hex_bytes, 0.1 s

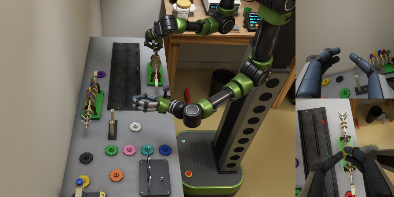R 79 888 1247, 8 89 46, 100 -6 -6, 0, tips 0 -10 144, 12 7 146, -12 7 146. L -9 818 779, -99 -12 1, -3 34 94, 22, tips 0 20 145, 12 -19 147, -12 -19 147. Base. Camera 1945, 4 72 70, 100 -5 0

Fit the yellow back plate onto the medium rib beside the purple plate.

7EF8128747EE804816FFF800800800800800800800800800800800800800800800D3A800800800800800800800800800800800800
